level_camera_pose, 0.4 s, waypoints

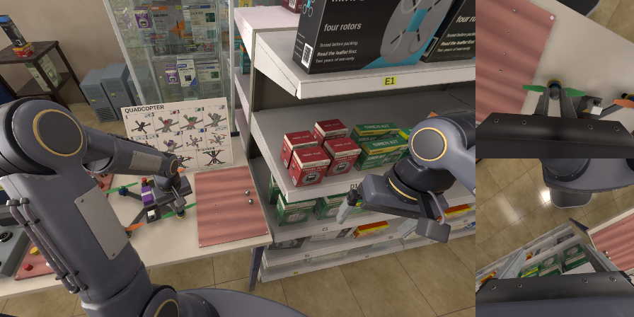R 276 396 200, 0 100 0, -97 0 23, 110. L -207 639 384, 0 100 0, -87 0 -50, 18. Base. Camera 701, 0 72 70, 100 0 0
R569599300500600500403500523110 L448660346500600500413500450018 B500500500

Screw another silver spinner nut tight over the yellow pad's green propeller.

L448660346500600500405500530000
